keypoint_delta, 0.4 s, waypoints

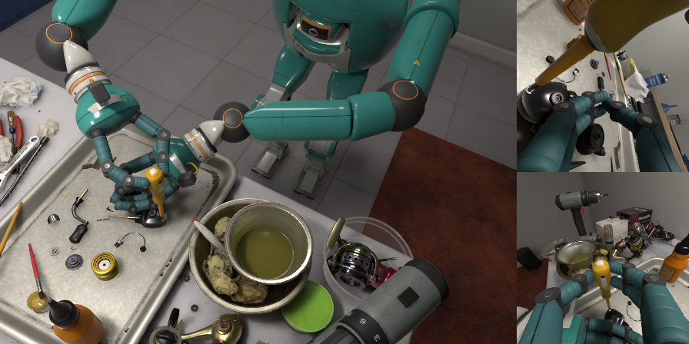R -111 479 325, 62 38 -69, -77 9 -63, 16, tips 0 -18 145, 12 15 146, -12 16 146. L -180 593 350, -79 35 -51, -53 -80 27, 0, tips 0 7 145, 12 -1 145, -12 -1 146. Camera 1375, 8 81 58, 100 -9 0

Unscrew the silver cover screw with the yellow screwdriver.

R518496512454502461472499487t500517493i500486494m500487495 L500505499500500500500500500t500498499i500498500m500500500
